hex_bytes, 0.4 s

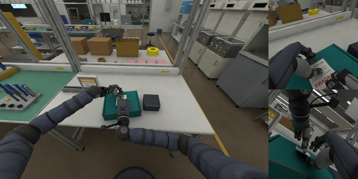R -86 481 389, -8 61 79, -3 -80 60, 22, tips 17 26 124, 24 63 125, 7 63 125, -10 41 64, -22 39 58. L -102 496 476, 50 86 9, -9 16 -98, 23, tips 21 -22 126, 24 -60 125, 6 -59 125, -10 -41 66, -21 -39 60. Base. Camera 593, 0 68 73, 100 0 0

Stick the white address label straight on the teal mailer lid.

42C8AD6918D47F97FEC567F68118038008008008008008008008028108008008008B9934754800800800E167E37C97EB8008008008008117FE800800800800800800800800800
